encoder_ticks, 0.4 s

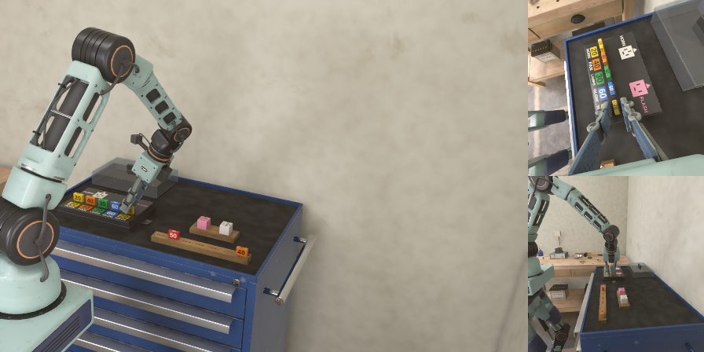R joints 18 30 12 104 27 54 -115, 508 56 1020, 0 46 -89, 100 0 0, 23. Torso joints 411. Base. Camera -683 -659 1700, 89 25 -39, 31 -95 9
2255,2385,2183,3236,2359,2657,736,23,411,0,0,2048

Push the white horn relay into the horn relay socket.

2288,2337,2161,3236,2380,2684,788,44,411,0,0,2048
